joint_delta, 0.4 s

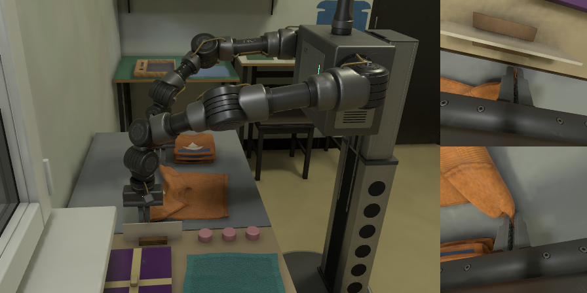R joints 88 5 -128 60 -56 17 -120, 620 -152 26, -1 -1 -100, 100 -1 -1, 5. L joints 86 7 -128 43 -58 24 44, 664 229 29, 0 1 -100, 100 -1 0, 3. Torso joints 729. Base. Camera 584 1256 770, -12 -89 -43, -99 12 3

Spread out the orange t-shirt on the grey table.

R500500500499500501500517 L500500499499500501500519 B500500500
